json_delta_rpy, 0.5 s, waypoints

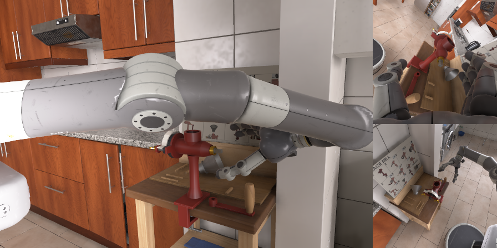R 599 -259 196, -4 95 -30, 77 22 60, 138, tips 0 -82 176, 30 79 178, 0 79 179, -30 78 179. Base. Camera 10 -628 389, 73 66 -18, 66 -75 -4

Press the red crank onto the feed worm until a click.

{"arm": {"position": {"x": -2.9, "y": -2.3, "z": -12.8}, "rotation": {"roll": -1.9, "pitch": 3.4, "yaw": -17.0}, "grip": 0.70, "thumb": {"thumb_x": 0.0, "thumb_y": 13.0, "thumb_z": -0.2}, "index": {"index_x": 0.0, "index_y": -23.1, "index_z": -0.1}, "middle": {"middle_x": 0.0, "middle_y": -21.5, "middle_z": -0.5}, "ring": {"ring_x": 0.0, "ring_y": -20.2, "ring_z": -0.8}}}
